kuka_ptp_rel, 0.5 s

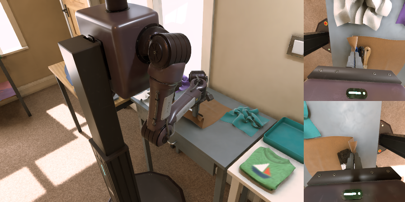R joints -15 -3 -13 112 -34 -102 -44, 335 -95 876, -4 0 -100, -100 1 4, 2. L joints -15 -4 -14 111 -36 -101 -42, 336 84 874, -4 0 -100, 100 0 -4, 2. Torso joints 847. Base. Camera -316 -679 1613, 45 67 -59, 78 -62 -10

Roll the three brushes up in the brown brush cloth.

R: GRIP(3.3)
L: PTP_REL {A1 0.19, A2 -0.01, A3 0.01, A4 -0.18, A5 0.13, A6 0.02, A7 -0.12}
L: GRIP(3.4)
